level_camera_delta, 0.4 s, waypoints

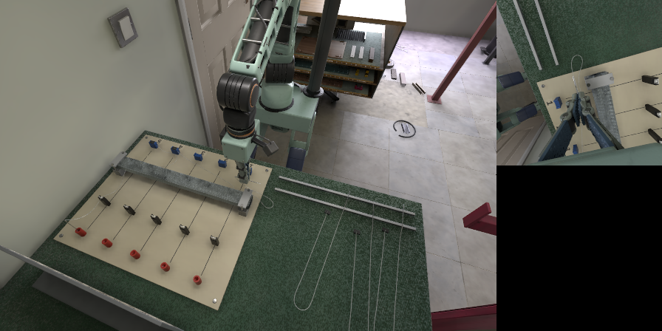R -23 562 407, 1 100 0, -35 0 -94, 0. Base. Camera 644, -2 78 62, 100 2 0

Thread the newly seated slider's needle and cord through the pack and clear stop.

R404499519501577501500 B500500500
